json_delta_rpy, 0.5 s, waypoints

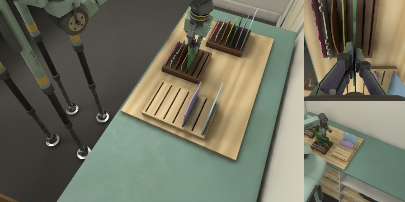R 686 89 134, 0 0 -100, 99 -13 0, 2. Base. Camera 763 -621 794, -19 54 -82, 95 33 0

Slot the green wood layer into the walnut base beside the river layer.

{"arm": {"position": {"x": 0.2, "y": 0.1, "z": -14.1}, "rotation": {"roll": -0.1, "pitch": -0.1, "yaw": 0.1}, "grip": 0.00}}
